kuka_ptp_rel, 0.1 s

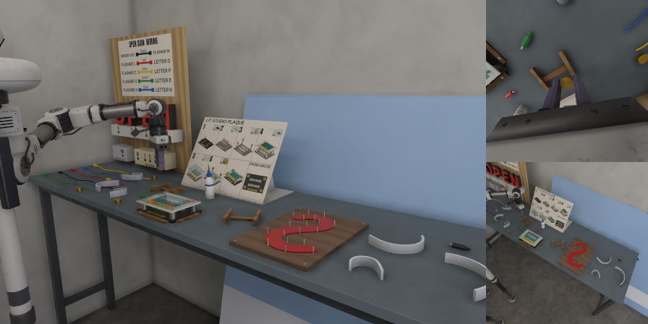R joints -29 105 83 97 -105 -96 -31, 717 -187 98, 0 0 -100, 63 78 0, 24. Torso joints 522. Base. Camera -463 -1050 406, 90 39 -21, 40 -92 -2

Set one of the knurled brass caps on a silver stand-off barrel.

PTP_REL {A1 1.36, A2 0.15, A3 -0.19, A4 1.72, A5 -0.24, A6 0.16, A7 -13.96}
GRIP(0.3)
